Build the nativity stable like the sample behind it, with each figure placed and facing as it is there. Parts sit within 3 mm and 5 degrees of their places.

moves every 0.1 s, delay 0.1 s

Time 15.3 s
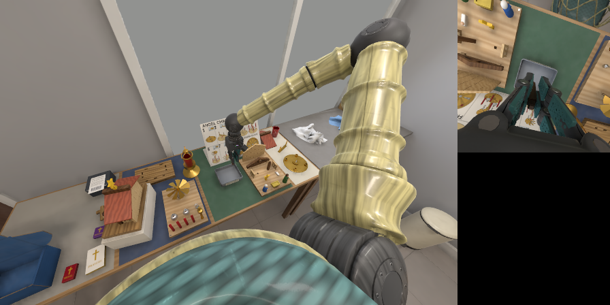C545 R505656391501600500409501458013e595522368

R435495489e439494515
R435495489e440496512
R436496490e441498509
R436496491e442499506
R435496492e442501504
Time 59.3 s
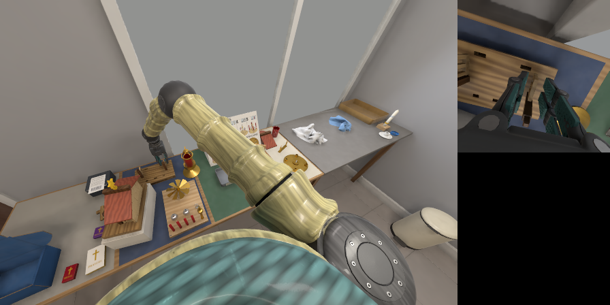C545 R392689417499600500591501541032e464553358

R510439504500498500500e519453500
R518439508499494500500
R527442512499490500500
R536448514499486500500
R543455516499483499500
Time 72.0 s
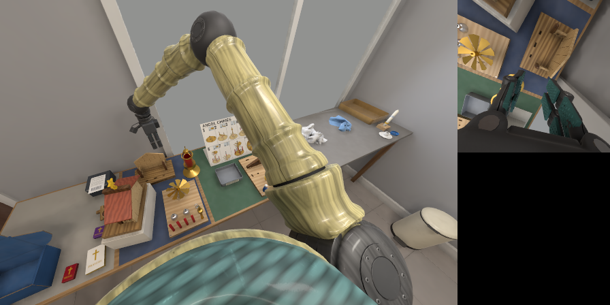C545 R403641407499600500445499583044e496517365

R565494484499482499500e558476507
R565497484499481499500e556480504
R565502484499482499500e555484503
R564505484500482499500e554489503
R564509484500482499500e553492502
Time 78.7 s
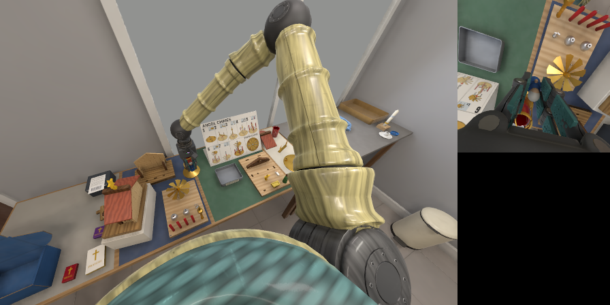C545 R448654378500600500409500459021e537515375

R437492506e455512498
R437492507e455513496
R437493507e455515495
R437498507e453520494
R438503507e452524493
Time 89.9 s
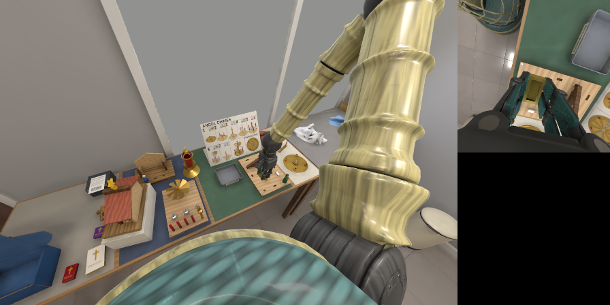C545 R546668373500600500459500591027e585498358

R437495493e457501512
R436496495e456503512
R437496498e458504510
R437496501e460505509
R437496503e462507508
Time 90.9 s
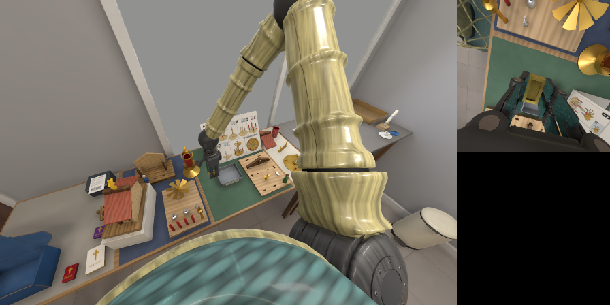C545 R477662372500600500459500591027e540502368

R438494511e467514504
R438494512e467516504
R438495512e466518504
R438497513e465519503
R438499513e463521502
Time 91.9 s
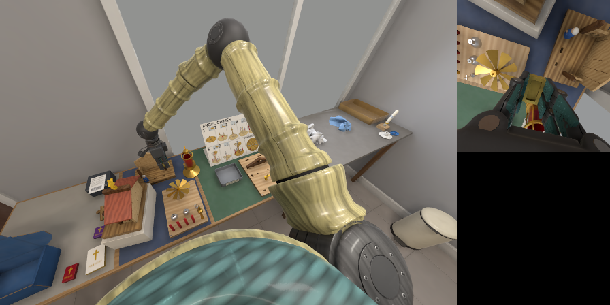C545 R409660385500600499459501591027e499525371

R450532513e461548497
R460543510
R473549508
R486547505
R495539503
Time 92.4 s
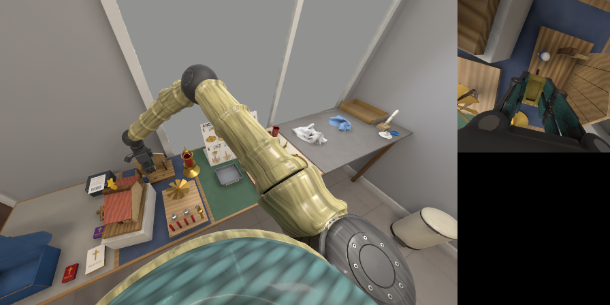C545 R384679390500600499459501591027e479550368

R500526502
R502515502
hold
hold
hold
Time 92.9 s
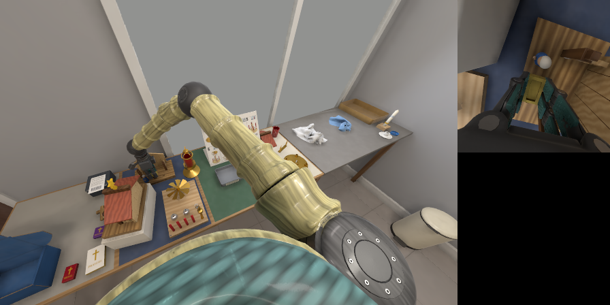C545 R383692391499600500459500591027e475560367

R500500500
hold
hold
R501501501
hold
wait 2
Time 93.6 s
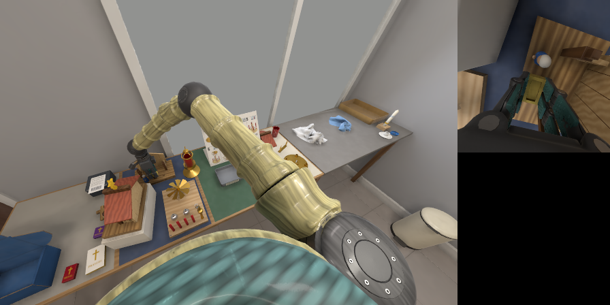C545 R383693391499600500459500591027e475560368

R500500500
R499502499
R499504499500501500500
R500505500
R500505500
R500505499
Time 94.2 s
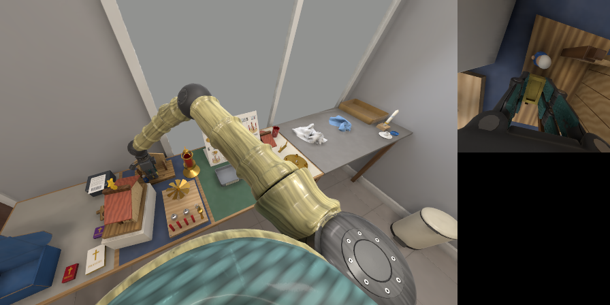C545 R383694392499600500460500592027e474561367

R500506499e502507502
R500507500e501508502
R500506500e500506501
R500504500e501503500
R500503500e498504500
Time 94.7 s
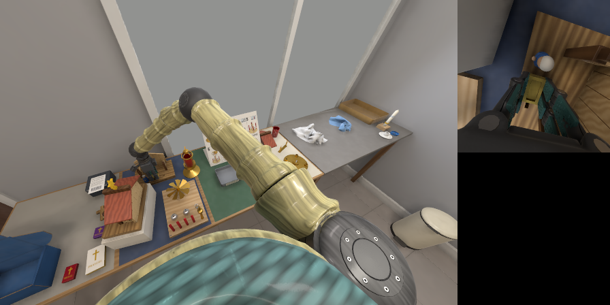C545 R383697391500600500460500591027e474564368

R500504500e500503500
Re500502500
hold
R500500500
hold
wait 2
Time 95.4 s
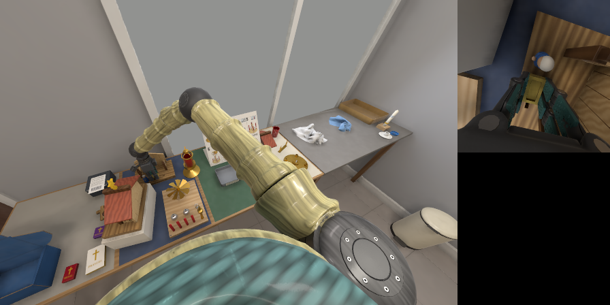C545 R383697391500600500460500591027e474564368

hold
hold
R500500500500500500517
hold
hold
R500500500
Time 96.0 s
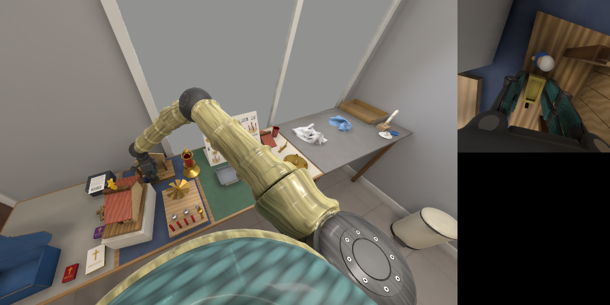C545 R383697391499600500460500591045e474564368

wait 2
R500496500
R500489500
R501477499500500500492
R502464499
R508452498499501500500
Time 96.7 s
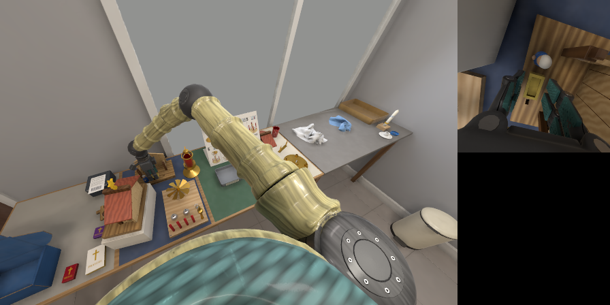C545 R383693391499600500460500591044e475560368

R517445496499502500500e525453505
R529445493500505500500e532448505
R542452490500509499500
R552462488499512499500
R557472487499514499500
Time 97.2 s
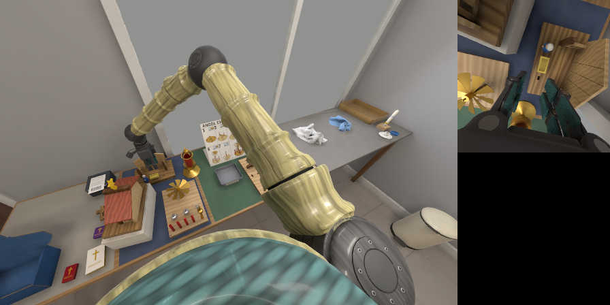C545 R395665388499600501467499594036e489533369

R562481487499516499500
R564487487499517499500e540462496
R565492488499517499500e539467496
R565497489499517499500e535470494
R566500490499517499500e532472492
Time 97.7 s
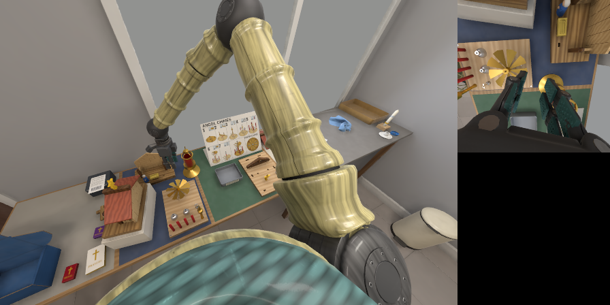C545 R428655382498600500496499600036e510509367

R567501492499516499500e531475491
R567502496500516499500e531478492
R567503501500517499500
R566504507500517499500
R564505511499516499500
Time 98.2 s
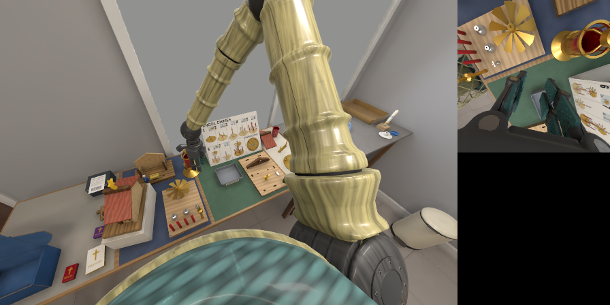C545 R465656379498600501527500596036e528496362

R564505514499517499500e537495500
R564505516500517499500e538496500
R565505516500516499500
R564505515500516499500
R564505513500517499500
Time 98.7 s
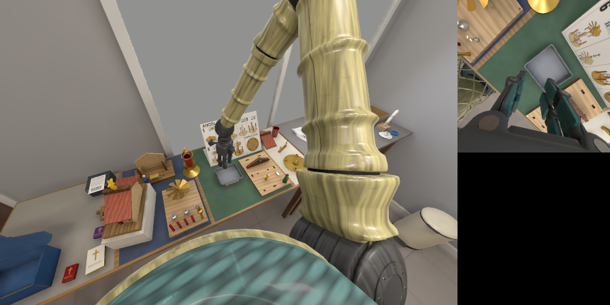C545 R500658386498600500555501583036e548493361

R564505512500516499500e537500496
R564506512500516499500e538502496
R565508511500516499500e537504496
R564510511501516499500e536506496
R563513510501516499500e536509497
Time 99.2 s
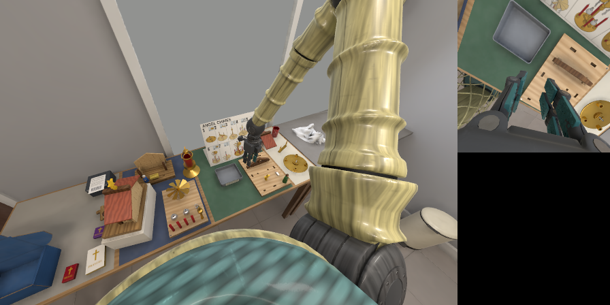C545 R535662393498600500578502563036e571494359

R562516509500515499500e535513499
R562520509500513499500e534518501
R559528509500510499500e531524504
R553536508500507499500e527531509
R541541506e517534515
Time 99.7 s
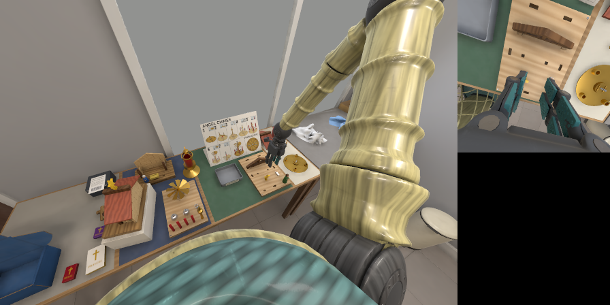C545 R569672398498600500591502541036e593503358

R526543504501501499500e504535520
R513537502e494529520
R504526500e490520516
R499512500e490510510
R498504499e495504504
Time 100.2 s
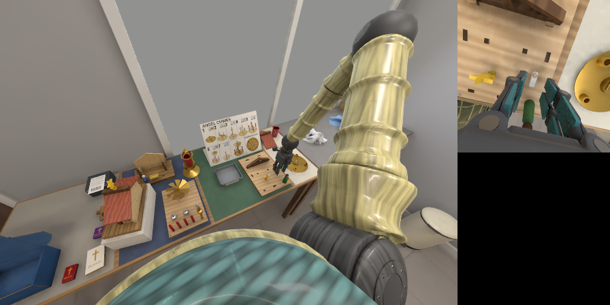C545 R582693399499600500593501538036e597520366

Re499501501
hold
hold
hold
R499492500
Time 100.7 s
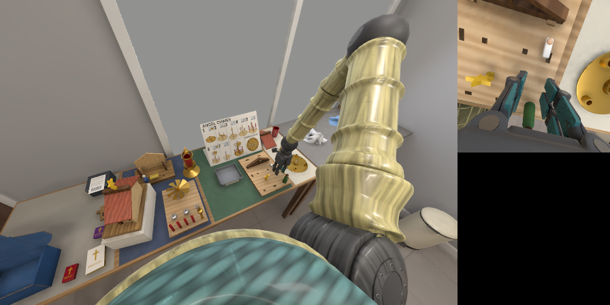C545 R582694399499600501593501538036e596521367

R498485502
R495482511500498499500
R492484521499497499500
R491497525499495500500e512510499
R492512522500495500500e508521507
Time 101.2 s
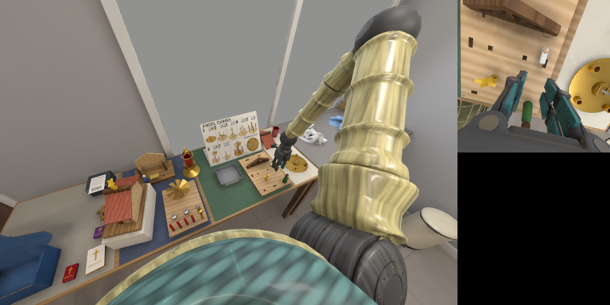C545 R580687405500600501592500540036e599517365

R496518513500497500500e500520510
R498515505e497514508
R499508500e498507504
Re500502501
hold
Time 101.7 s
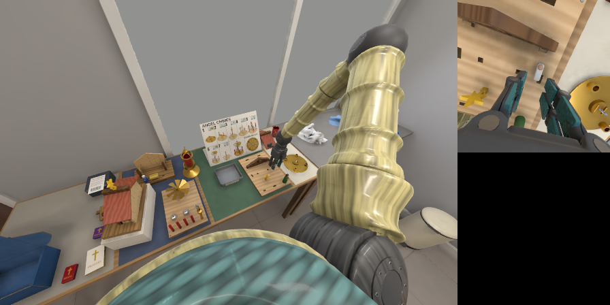C545 R578694410500600500590501544036e599525367

hold
hold
hold
R500494499
R498488500
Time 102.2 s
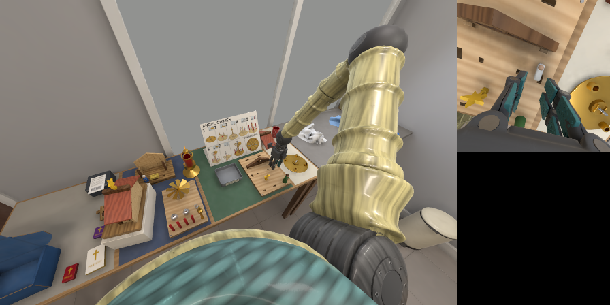C545 R578694411500600500590500544036e600526368

R495484505
R494486510500499499500
R495497514
R497510514
R499515509
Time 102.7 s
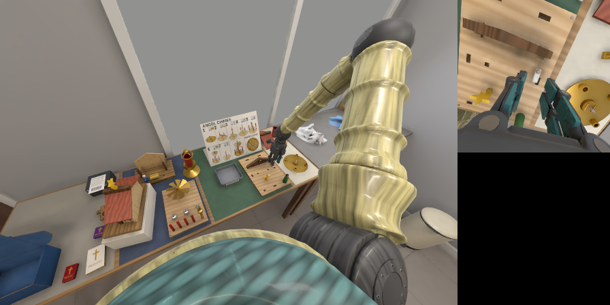C545 R577688415500600500589500545036e601523367

R499512502
R499506498
hold
hold
hold
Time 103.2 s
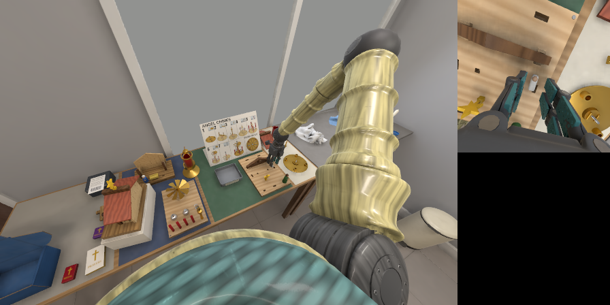C545 R576694417500600500589500545036e598528369

R500499500
hold
R500501500
R499504499
R499507499
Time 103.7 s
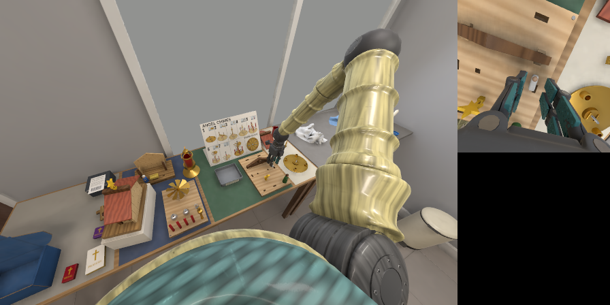C545 R576694417500600500589500545036e599528369

R500511499e504511503
R500512500e504512503
R501509500e500508503
R499505500500500501464e499504502
Re500502501
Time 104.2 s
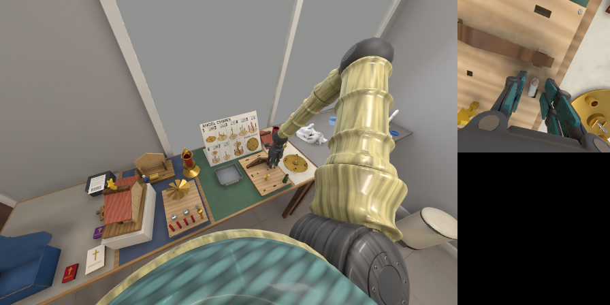C545 R576700417500600500589500545036e599533371

hold
hold
R500499499
hold
R500496500
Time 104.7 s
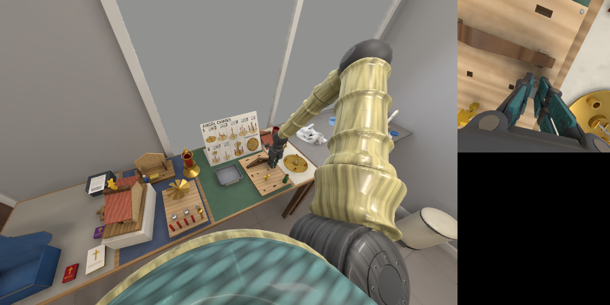C545 R576700417499600500589501545013e600533371

R499490499
R498479499
R497467498e505476487
R490457496e502468484
R479450493e494461483
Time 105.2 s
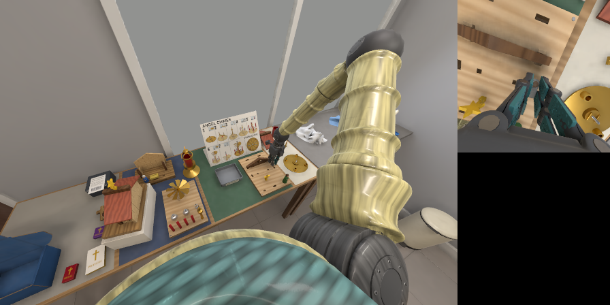C545 R576691417499600500589501545013e601526368

R466451489499497499500e484460486
R454459485499494499500e475465491
R445470482499491499500e469472497
R441479481500487500500e466480501
R439485481500484500500e463485503
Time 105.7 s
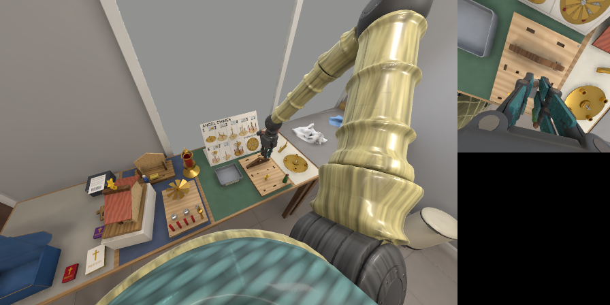C545 R556669411500600500585500552013e590506362

R439490481499484501500
R438493481499484501500
R437494480500483501500
R437495480500483501500e459496505
R437495481500484501500e463499505
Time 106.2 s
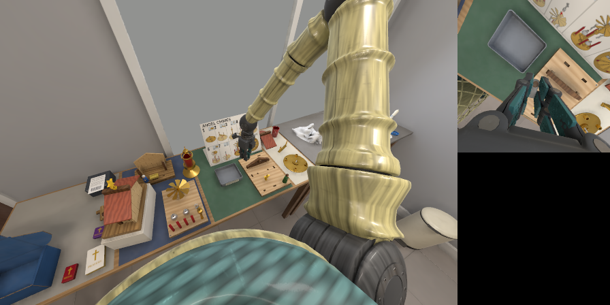C545 R522663400500600500565500576013e567499364

R439494482500484501500e464500504
R438494483500483501500e463501503
R437494484500483501500e464503503
R437494485500484500500e466505503
R437494485500484500500e466508503
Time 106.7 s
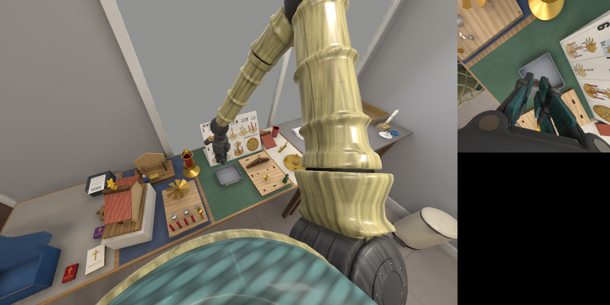C545 R488660391500600500539500592013e545499366

R437495487500484501500
R436495489500483501500
R436496491500483501500
R435497493500484501500e468519506
R435498497500484501500
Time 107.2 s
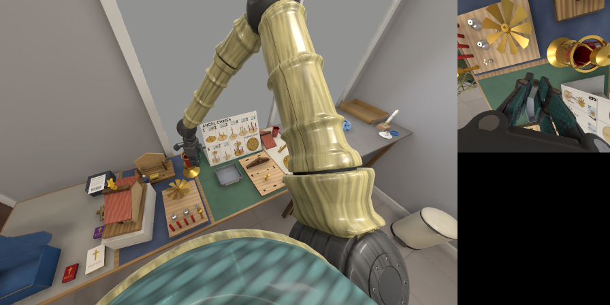C545 R453657384500600500508500600013e524504367

R436500500500484501500
R436503503500483501500
R435506506500484501500e465533505
R436509508500484501500e463537504
R438515511500486501500e461541502
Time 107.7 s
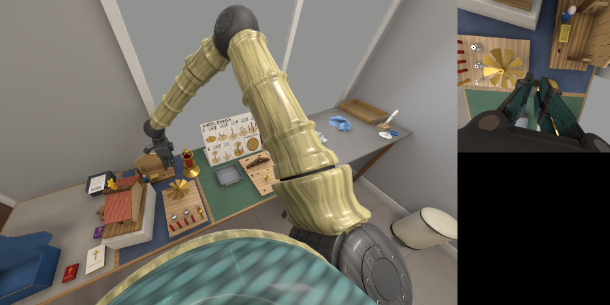C545 R417658384500600500477500597013e505519370

R441523512501489501500e459546500
R448534512501492501500e460548497
R458544511e463551496
R472549509501499501500
R486547506
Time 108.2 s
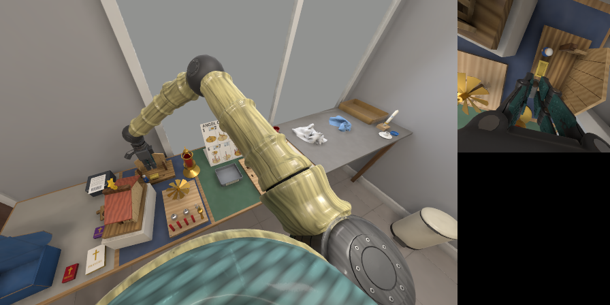C545 R387673390500600499459501591013e483545370

R495537503
R500525502501500501500
R501514501
hold
hold
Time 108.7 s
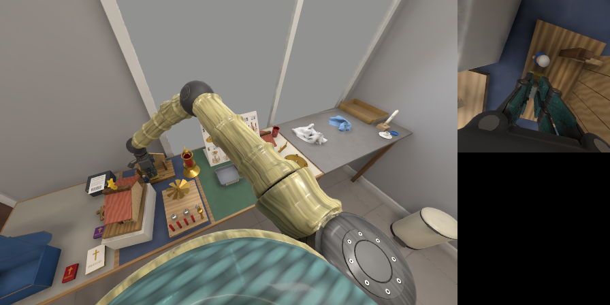C545 R383690391499600500459500591013e476559369

hold
hold
R500501500
R500503500
R500504500
R500504500
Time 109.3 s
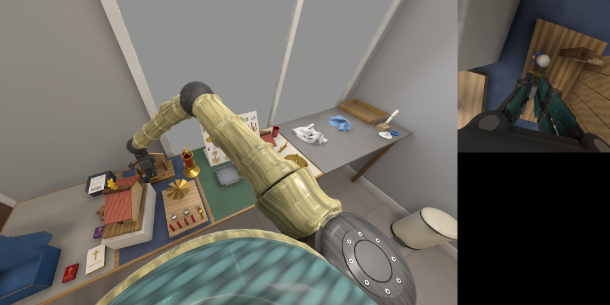C545 R383691391499600500459500591013e476560368

R500505500
R500505500
R500504500
hold
hold
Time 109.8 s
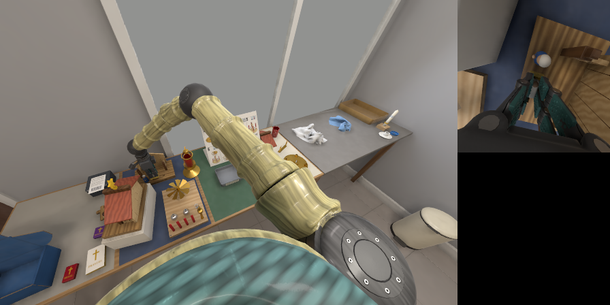C545 R383693392500600500459500591013e475561369

R499504499
hold
R499502499
R499500499
R499499499
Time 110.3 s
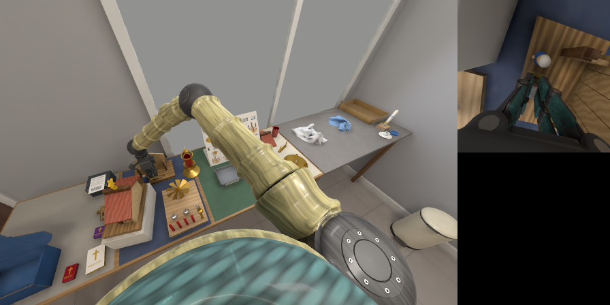C545 R383693392500600500459500591013e475561368

hold
R500500500
R500502500
R500503500e502503501
R500503500e502505502
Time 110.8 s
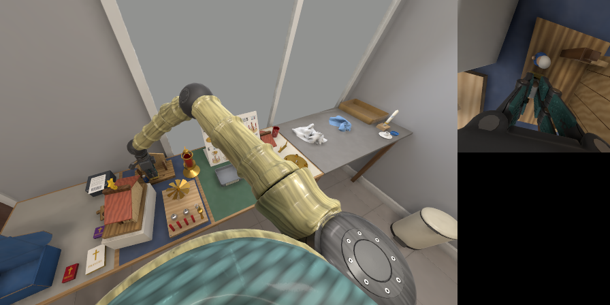C545 R383693391499600500459500591013e475561368

R500503500
hold
hold
R500501500500500500512
R500500500
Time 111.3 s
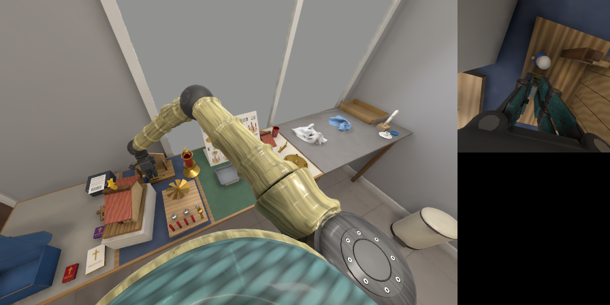C545 R383694392499600500459500591013e476562369

hold
R501499499
R501494500
R500486500500500500519
R501472500
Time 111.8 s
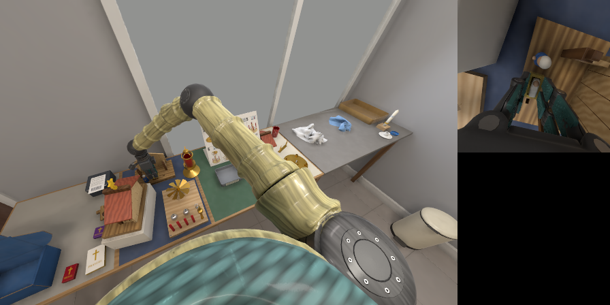C545 R383692391499600500459500591025e476561369

R504460498
R513449496500501500500e520457503
R523445494500502500500e529450504
R535449493500505500500e534447503
R545456491499508500500e540448502
